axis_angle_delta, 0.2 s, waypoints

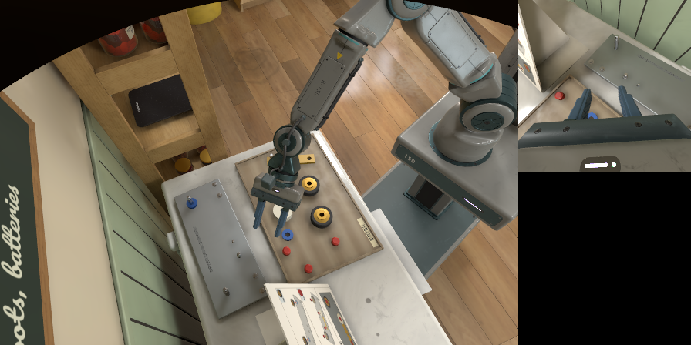R 631 -161 108, 63 27 -73, 41 -91 2, 44. Base. Camera 808 106 919, -28 -42 -86, -75 66 -8

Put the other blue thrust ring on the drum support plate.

position: -0.4 1.1 0.0; rotation: 0.08 0.26 0.96 2.0
base: 0.0 0.0 0.0
